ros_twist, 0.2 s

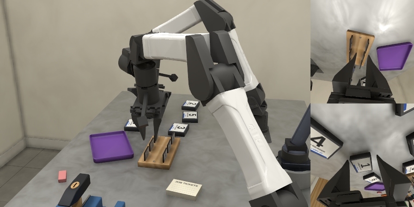R 423 -410 21, 9 24 -97, -91 42 2, 75. L 369 -33 83, -5 -25 -97, 100 -7 -3, 30. Camera 189 864 512, 17 -92 -34, -99 -17 -3

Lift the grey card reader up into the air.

right_twist: {linear: {x: -0.004, y: 0.001, z: -0.036}, angular: {x: 0.01, y: -0.02, z: 0.02}}
right_gripper: {position: 0.075}
left_twist: {linear: {x: 0.000, y: 0.000, z: 0.000}, angular: {x: 0.00, y: 0.00, z: 0.00}}
left_gripper: {position: 0.030}
